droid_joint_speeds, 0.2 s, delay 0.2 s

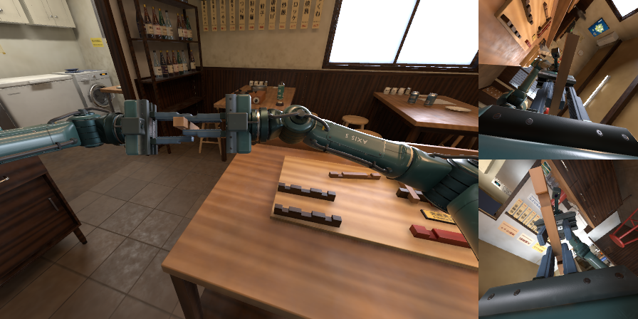R joints 81 48 -71 108 -39 23 -111, 480 -2 281, 22 98 -1, -49 10 -87, 15. L joints 104 34 -108 77 18 62 -159, 507 5 268, -21 -98 1, 48 -9 87, 35. Torso joints 263. Base. Head -13 31. Camera 117 -20 414, 84 -19 -52, -22 -97 0

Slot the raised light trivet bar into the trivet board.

[0.00, 0.00, 0.00, 0.00, 0.00, 0.00, 0.00, 1.00, 0.00, 0.00, 0.00, 0.00, 0.00, 0.00, 0.00, 1.00, 0.000, 0.000, 0.000, 0.00, 0.00, 0.00]
